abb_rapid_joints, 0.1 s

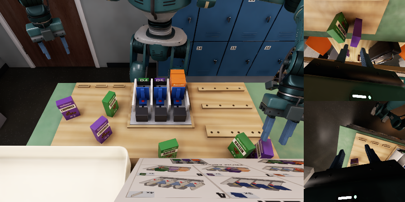R joints 125 68 -124 113 -79 85 1, 401 -331 1044, -1 -1 -100, -64 77 0, 62. L joints 100 64 -112 80 -91 50 16, 592 445 993, 49 -2 -87, 3 100 0, 38. Torso joints 437. Base. Camera 903 164 1447, -63 -15 -76, -21 98 -1
T_ROB_R: MoveAbsJ [125.2,67.9,-124.2,113.1,-78.8,84.9,0.9], vmax, fine, tool0;
T_ROB_R: g_MoveTo 61.9;
T_ROB_L: MoveAbsJ [100.4,64.5,-111.9,80.0,-91.0,49.7,15.9], vmax, fine, tool0;
T_ROB_L: g_MoveTo 37.9;
Set_torso [436.5];
Set_base [0.0,0.0,0.0];

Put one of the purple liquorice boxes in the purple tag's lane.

T_ROB_R: MoveAbsJ [125.2,67.8,-124.2,113.1,-78.9,85.0,0.7], vmax, fine, tool0;
T_ROB_L: MoveAbsJ [100.3,64.5,-112.0,80.0,-91.0,49.5,15.9], vmax, fine, tool0;
Set_base [-0.1,0.0,0.0];
